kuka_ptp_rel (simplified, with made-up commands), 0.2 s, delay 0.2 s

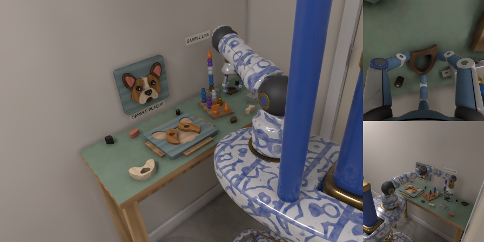R joints 21 72 -47 55 48 70 -95, 534 -397 20, 0 1 -100, 83 56 0, 60, tips 0 -39 146, 33 20 146, -32 19 146. Torso joints 579. Base. Camera -245 599 622, 66 -54 -52, -68 -72 -12

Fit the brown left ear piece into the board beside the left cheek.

PTP_REL {A1 -6.40, A2 -8.45, A3 -2.33, A4 13.74, A5 -1.27, A6 -2.61, A7 -7.16}
GRIP(45.7)
